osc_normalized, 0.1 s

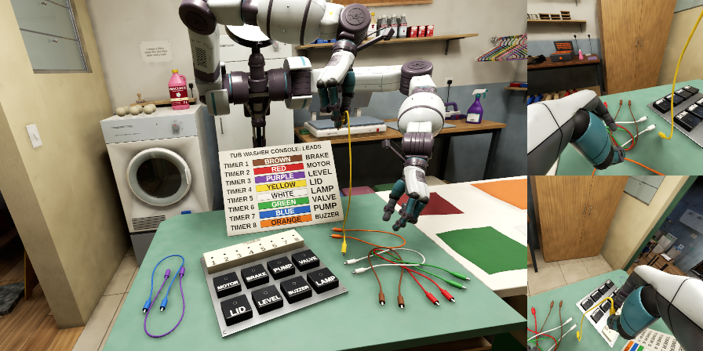R 719 146 399, 5 9 -99, 55 -83 -5, 0, tips 22 43 152, 26 69 156, 9 56 79. L 751 303 97, 1 -49 -87, -100 1 -1, 19, tips 21 -30 153, 23 -86 155, 9 -54 93. Base. Camera 1442 -127 536, -93 8 -35, 11 99 -7

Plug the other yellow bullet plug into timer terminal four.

[-0.004, 0.021, 0.000, 0.011, 0.001, -0.154, 1.00, 0.000, 0.000, 0.000, 0.000, 0.000, 0.000, 0.000, 0.000, 0.000, 0.000, 0.000, 0.000, 0.000, 0.000, 0.000, 0.68, 0.000, 0.000, 0.000, 0.000, 0.000, 0.000, 0.000, 0.000, 0.000, 0.000, 0.000, 0.000]
